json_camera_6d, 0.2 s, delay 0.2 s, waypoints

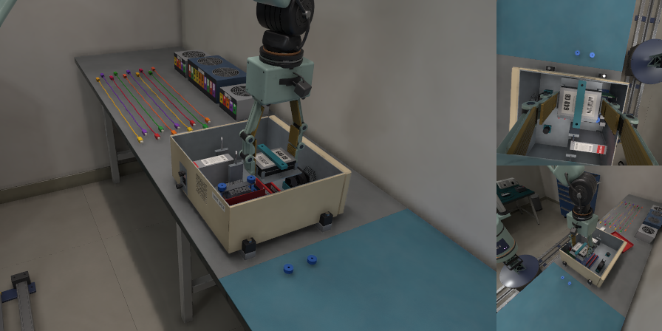R 56 -15 996, -5 84 53, -87 23 -43, 104. Base. Camera 1512, 5 -85 -52
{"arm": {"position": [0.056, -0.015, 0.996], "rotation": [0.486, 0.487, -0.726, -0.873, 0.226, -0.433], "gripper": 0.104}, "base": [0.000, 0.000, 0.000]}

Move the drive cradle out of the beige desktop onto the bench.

{"arm": {"position": [0.108, 0.033, 0.918], "rotation": [0.486, 0.475, -0.734, -0.873, 0.222, -0.434], "gripper": 0.098}, "base": [0.000, 0.000, 0.000]}
